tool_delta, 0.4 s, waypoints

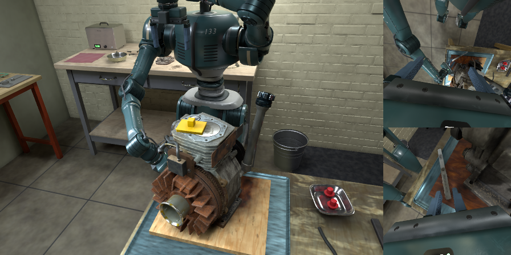R -66 655 776, 63 74 24, 35 0 -94, 26. L -82 244 962, 0 100 0, 91 0 -41, 110. Base. Camera 697, -2 52 86, 100 5 0

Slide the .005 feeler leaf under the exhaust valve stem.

R500500509 L500500500 B500500500
